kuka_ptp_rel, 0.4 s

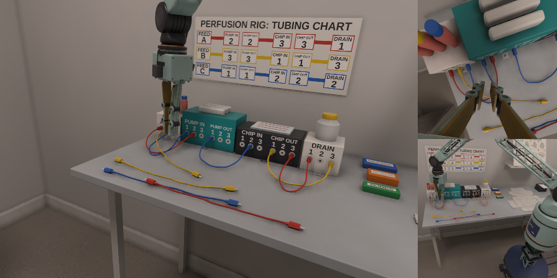R joints 30 57 74 0 48 86, 863 -476 78, 2 -1 -100, -90 44 -2, 19. Torso joints 164. Base. Camera 358 259 343, 42 -85 -32, -89 -46 6

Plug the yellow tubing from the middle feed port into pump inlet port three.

PTP_REL {A1 -0.61, A2 -5.03, A3 14.26, A4 0.04, A5 -9.32, A6 34.29}
GRIP(18.9)
